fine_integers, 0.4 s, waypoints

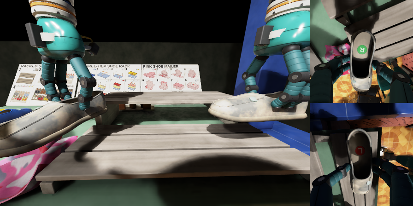R 422 -239 153, -2 1 -100, -100 -3 2, 47, tips 0 -33 145, 12 32 146, -12 32 146. L 420 174 143, 1 0 -100, -39 -92 0, 48, tips 0 33 145, 12 -32 147, -12 -32 147. Base. Head 0 15. Camera 190 0 203, 97 0 -26, 0 -100 0
42208,-23905,15305,22509,-21812,-232,4749,0,-3288,14494,1151,3166,14633,-1152,3177,14606,41977,17401,14316,-30782,6185,-179,4784,0,3287,14549,1152,-3178,14658,-1152,-3234,14668,0,0,0,-5,2626

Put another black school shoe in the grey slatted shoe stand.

42198,-23906,15364,22522,-21824,-247,3308,0,-869,13751,1152,1101,14144,-1151,1221,14107,42175,12112,14809,-26788,16394,-159,3314,0,760,13746,1151,-1105,14167,-1151,-1171,14165,1,16,0,-2,2627
